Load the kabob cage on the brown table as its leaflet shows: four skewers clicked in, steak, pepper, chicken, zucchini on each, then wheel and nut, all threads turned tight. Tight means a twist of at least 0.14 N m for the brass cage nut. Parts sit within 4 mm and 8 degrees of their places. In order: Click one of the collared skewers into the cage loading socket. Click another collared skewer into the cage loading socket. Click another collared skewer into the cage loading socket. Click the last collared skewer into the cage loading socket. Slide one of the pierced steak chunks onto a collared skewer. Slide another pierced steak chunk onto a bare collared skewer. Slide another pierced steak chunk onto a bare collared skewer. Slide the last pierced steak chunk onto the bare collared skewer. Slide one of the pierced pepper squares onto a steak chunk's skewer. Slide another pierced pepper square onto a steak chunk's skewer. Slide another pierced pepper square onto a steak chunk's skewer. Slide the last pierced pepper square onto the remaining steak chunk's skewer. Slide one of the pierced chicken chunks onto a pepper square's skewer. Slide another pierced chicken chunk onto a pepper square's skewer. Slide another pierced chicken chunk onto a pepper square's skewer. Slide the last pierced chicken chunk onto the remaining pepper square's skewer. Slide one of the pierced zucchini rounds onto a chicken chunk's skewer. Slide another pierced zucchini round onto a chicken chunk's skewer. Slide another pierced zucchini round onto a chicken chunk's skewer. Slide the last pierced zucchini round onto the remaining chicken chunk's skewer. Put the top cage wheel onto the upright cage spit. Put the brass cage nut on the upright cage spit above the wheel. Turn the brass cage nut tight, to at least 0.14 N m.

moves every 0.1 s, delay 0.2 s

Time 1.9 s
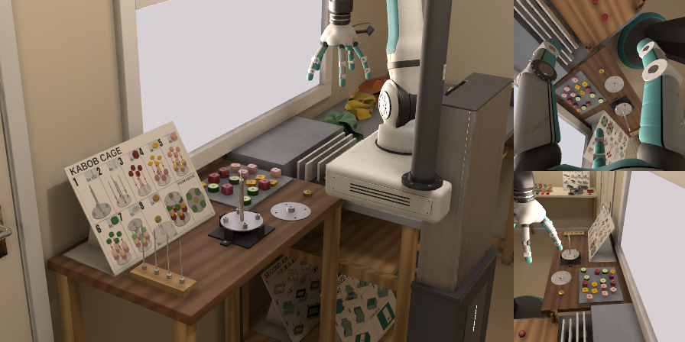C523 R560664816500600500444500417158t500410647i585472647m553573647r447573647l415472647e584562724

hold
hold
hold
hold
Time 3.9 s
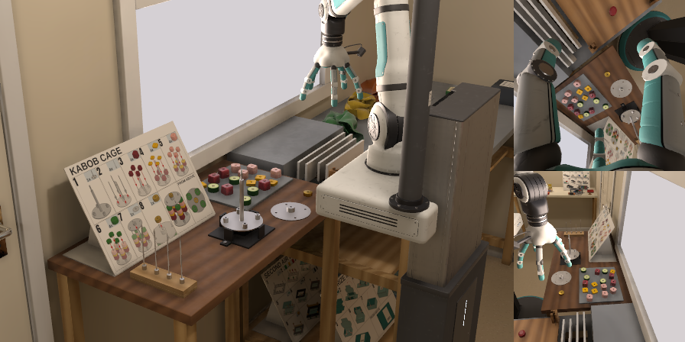C523 R558683818500600500444500417158t500410647i585472647m553573647r447573647l415472647e581581727

hold
hold
hold
hold
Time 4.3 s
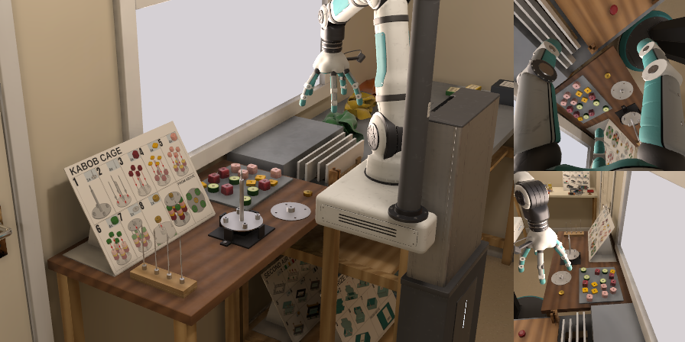C523 R558685818500600500444500417158t500410647i585472647m553573647r447573647l415472647e581584727

hold
Ri502499499l498499499
Ri510497495l490497495
Ri519494490l481494490
R500499500i518494489l482494489
Ri517495487l483495487
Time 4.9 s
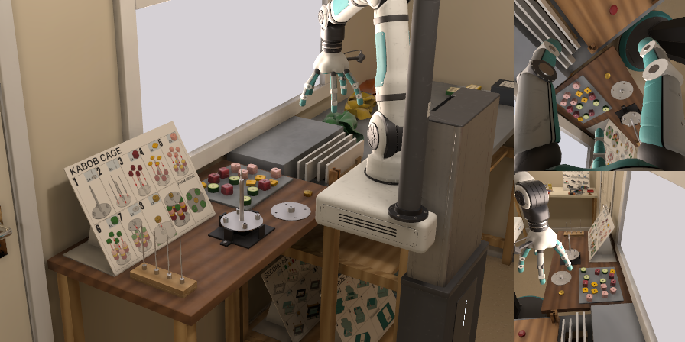C523 R558686818500600500444500417158t500410647i591470644m553573647r447573647l409470644e581584727

hold
Ri509497492l491497492
hold
Ri505498496l495498496
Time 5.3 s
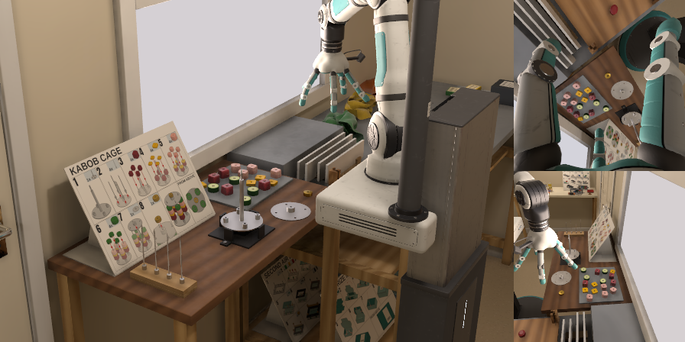C523 R558685818500600500444500417158t500410647i607465634m553573647r447573647l393465634e581584727

R496499491500499500500t500504500m498497500r502497500
R488498479500498500500t500507500m496494500r504494500
R479499468500496500500t500510500m494492500r506492500
R474501460500495500500t500510500m494492500r506492500
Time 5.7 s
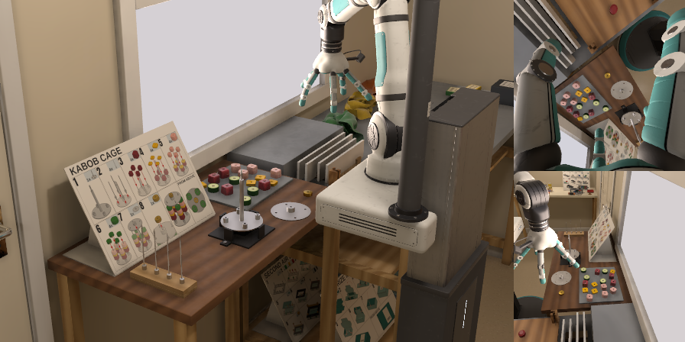C523 R557685816500600500445500416158t500413647i612463629m551571647r449571647l388463629e581583724

R471502457500495500500t500508500m494492500r506492500
R471503456500495500500t500506500m494492500r506492500
R471504456499495501500t500505500m494491500r506491500
R472504457499495501500t500506500m494491500r506491500
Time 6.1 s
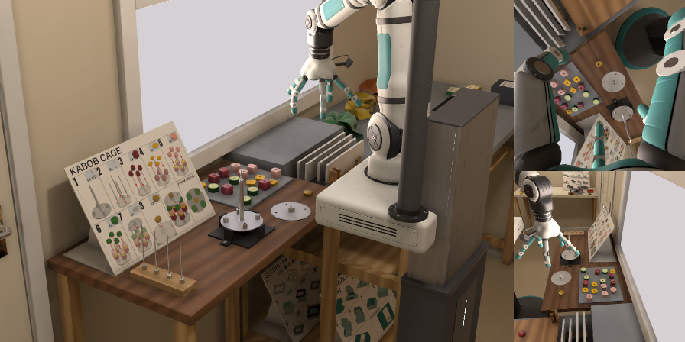C523 R545686798501600500451501413134t500425647i613463629m544560647r456560647l387463629e582581712

R472505457499495500500t500507500m494491500r506491500
R471505456499494500500t500508500m493491500r507491500
R471505457500494501500t500508500m493491500r507491500
R471505457500495501500t500508500m493491500r507491500
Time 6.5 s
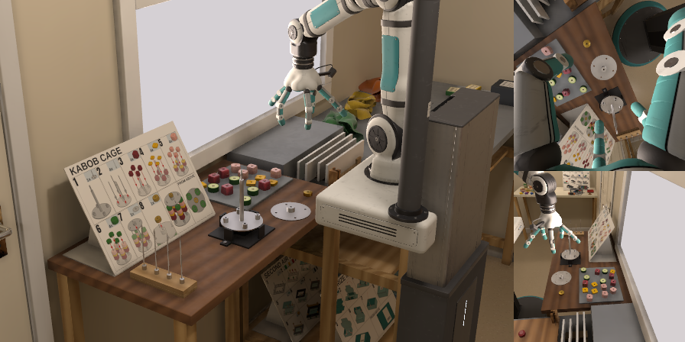C523 R532688779501600500458501409111t500433647i613463629m536549647r464549647l387463629e585580704

R471505457499495501500t500508500m493491500r507491500
R471506457499495501500t500508500m493491500r507491500
R471506458499495501500t500508500m493490500r507491500
R472506458499495501500t500509500m493490500r507490500
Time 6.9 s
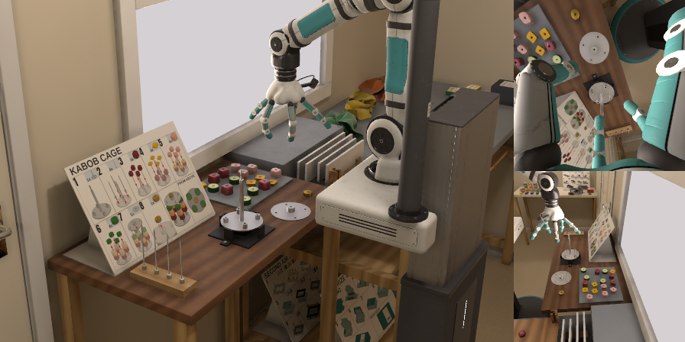C523 R519691760501600501466501406086t500443647i613463629m528539647r472539647l387463629e587580701

R472506457499495500500t500510500m493490500r507490500
R471507457499494500500t500511499m493491499r507490499
R470507458499494501500t500511499m493491499r507490499
R471507458499495501500t500511500m493491500r507491500
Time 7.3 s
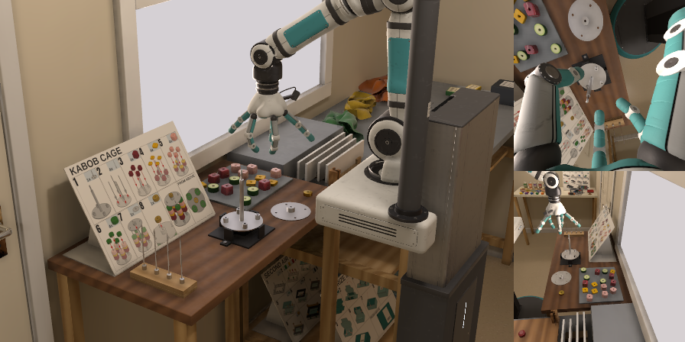C523 R506694740501600501473501404059t500455647i613463629m520527647r480527647l387463629e585580703

R471507458499495501500t500511500m497496500r503496500
R471507458499495501500t500511500m497496500r503496500
R471508457499495501500t500511500m498496500r502497500
R471508457499495501500t500509500m499499500r501499500
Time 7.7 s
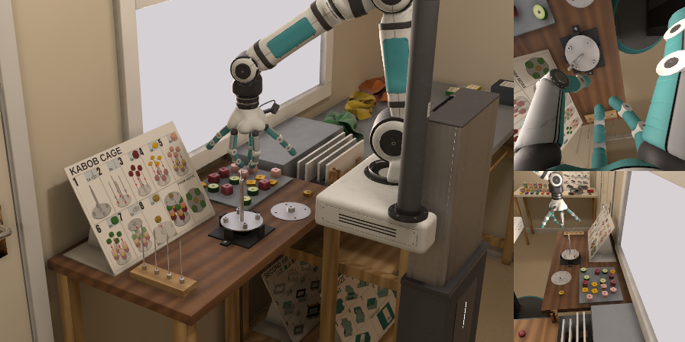C523 R493697722501600501481501402036t500469647i613463629m513519647r487519647l387463629e576581703

R471509458499495500500t500507497i498501502m495493497r505493497l502501502
R471509459499495500500t500501500i500500501m499499500r501499500l500500501
R470510458499495501500t500502501
R471510458499495501500t500506498i498501502m498496498r502496498l502501502
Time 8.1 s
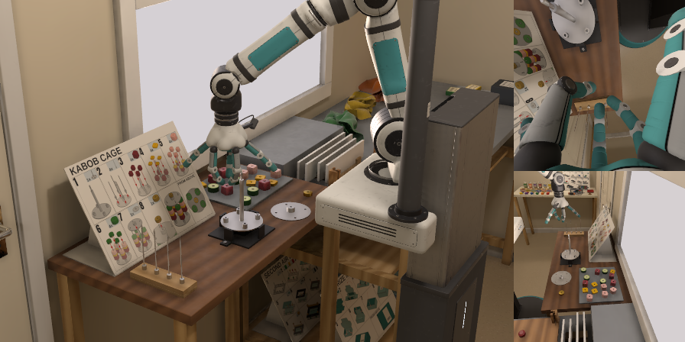C523 R480701702501600501489501401021t500480645i612464630m510514646r490514646l388464630e564584701

R472511458499495501500t500500501i500500499m501501500r499501500l500500499
R472512459499495501500t500501499i501500499m500499499r500499499l499500499
R473514460499495500500t500498501i504499496m502503501r498503501l496499496
R474516461499495500500i504499496l496499496
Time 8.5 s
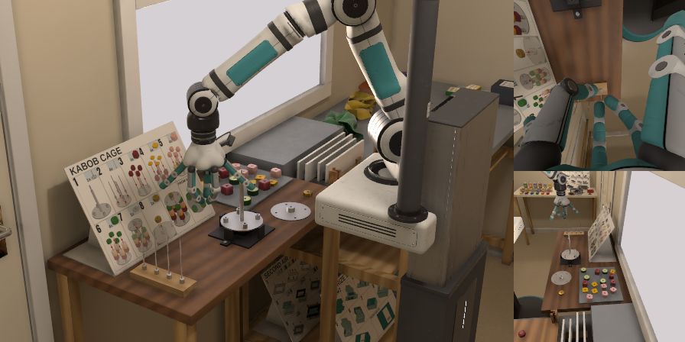C523 R467706684500600501497501400018t500482646i610464632m510513646r490513646l390464632e550589695

R479517469499496501500t500499501
R487516480
R494511491500499501500
hold
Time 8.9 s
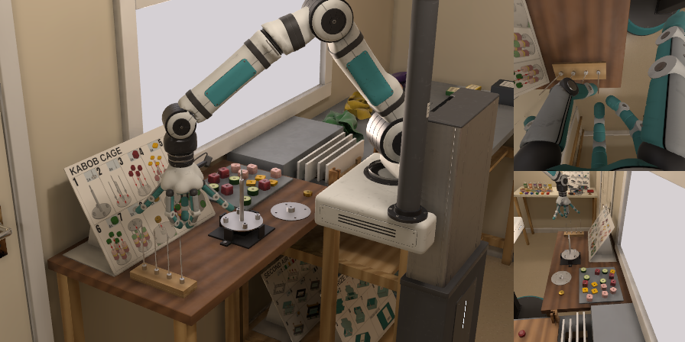C523 R457714668501600500503500400022t500481646i610465632m511515646r489515646l390465632e539596689

R501500500
hold
hold
hold
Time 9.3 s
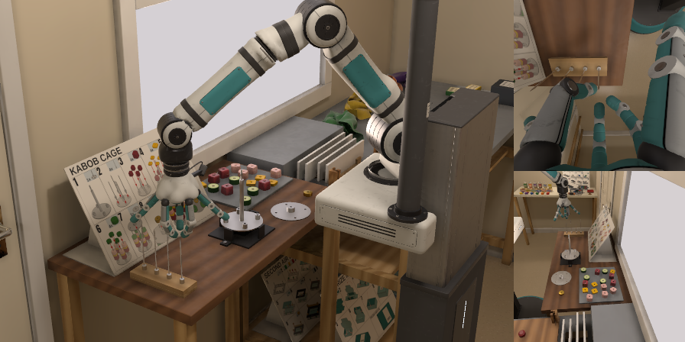C523 R456716667500600501504501400022t500481647i610465632m511515646r489515646l390465632e538597688

hold
R502497501
hold
R502498500
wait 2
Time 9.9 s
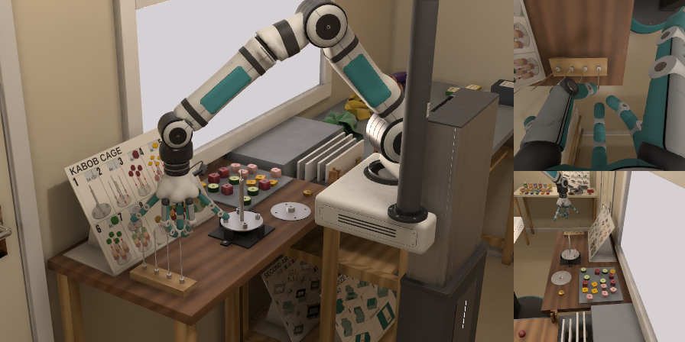C523 R456716667500600500504500400022t500481647i610465632m511515646r489515646l390465632e538596688

R501509502t500502500i503499497m499499500r501499500l497499497
R501519503t500505500m498497500r502497500
R502528502t500505500
R502533501t500505500m497497500r503497500
R502535500t500504500m497497500r503497500
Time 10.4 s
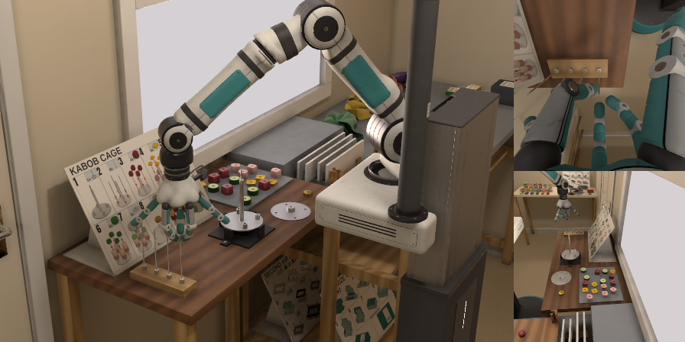C523 R456721667500600500504500400018t500484647i610464632m510514646r490514646l390465632e535599688

R501532500m497496500r503496500
R501524501t500502499i502499498m500499499r500499499l498499498
R502516501t500502499i501499499m500499499r500499499l499499499
R502508500t500501500i502499498r501500500l498499498
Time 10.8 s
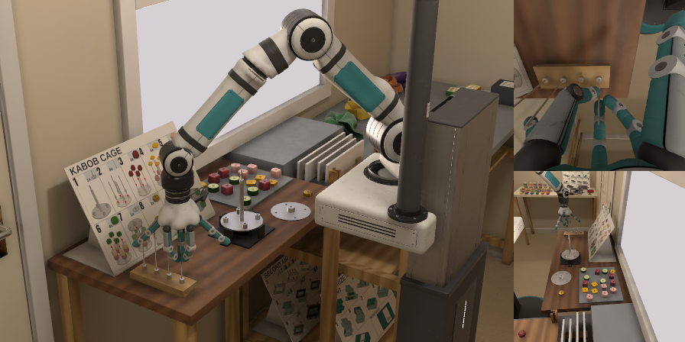C523 R456736667501600501504501400009t500489647i610464631m507510647r493510647l390464631e528605686

Rt500501500i501500499m499499500r501499500l499500499
hold
Ri499500500l501500500
Ri503499497m500500501r500500501l497499497
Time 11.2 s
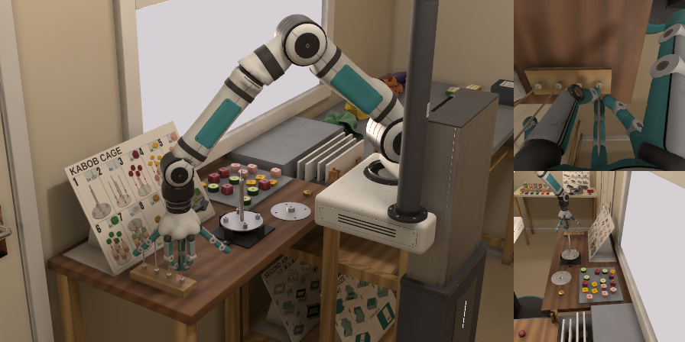C523 R456740667500600500504500400007t500490646i611464631m508510646r493510646l389464631e527606686

Rt500504501m498498501r502497501
Rm497497500r503497500
Rt500505500m496496499r504495499
Rm495494502r505494502
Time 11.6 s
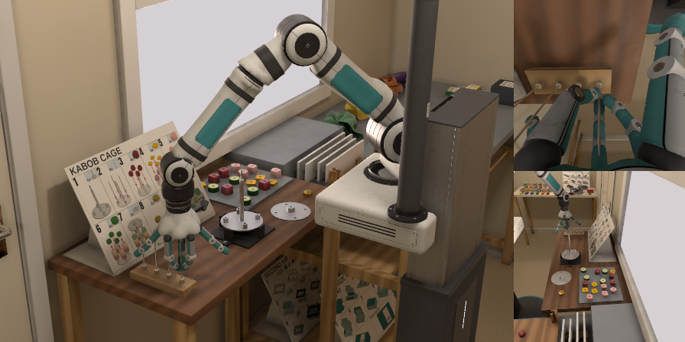C523 R456740667500600500504500400005t500492647i610464632m507509647r493509647l390464632e527606686

Rt500503498i502499498m498498499r502497499l498499498
Ri501500499m499498497r502498496l499500499
R501496501t500502498i500500499l500500499
R501493501i499500500l501500500
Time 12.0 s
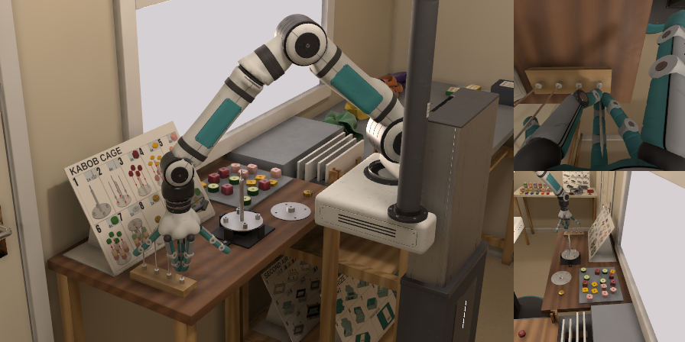C523 R456740667500600500504500400000t500493647i611464631m505507649r494506650l389464631e527606686

R502494500
hold
hold
hold
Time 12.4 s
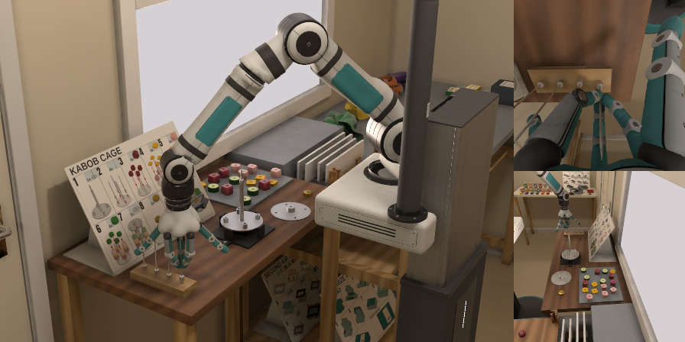C523 R456738667500600500504500400001t500494646i606465635m506508647r494508647l394465635e528605686

R501486501
R502472502
R504460506
R506455512
